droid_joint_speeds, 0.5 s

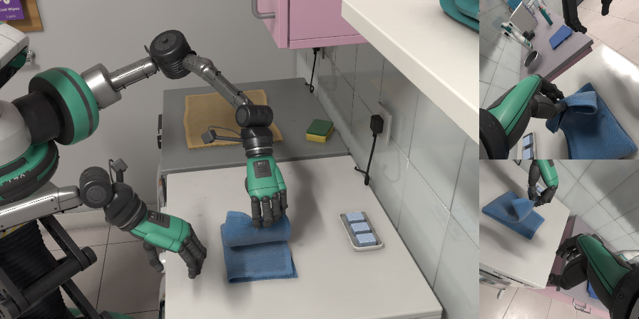R joints 108 23 -87 81 -95 61 -161, 605 36 146, 1 0 -100, 74 67 1, 44, tips 15 17 124, 21 76 125, 4 76 126, -13 77 122, -28 79 109. L joints -45 132 46 78 136 -45 -35, 633 258 117, 2 0 -100, -72 69 -1, 0, tips 16 -42 124, 23 -57 126, 3 -54 125, -13 -49 122, -27 -52 109. Torso joints 197. Camera 1142 -403 786, -55 65 -53, 78 62 -5

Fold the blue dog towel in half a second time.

[-0.01, 0.00, 0.00, -0.01, 0.00, 0.00, -0.01, 0.54, 0.000, 0.000, 0.000, 0.000, 0.000, 0.000, 0.000, 0.000, 0.000, 0.000, 0.000, 0.000, 0.000, 0.000, 0.000, 0.39, -0.31, -0.14, 0.25, -0.10, -0.21, 0.03, 1.00, 0.000, 0.000, 0.000, 0.000, 0.000, 0.000, 0.000, 0.000, 0.000, 0.000, 0.000, 0.000, 0.000, 0.000, 0.000, 0.001]
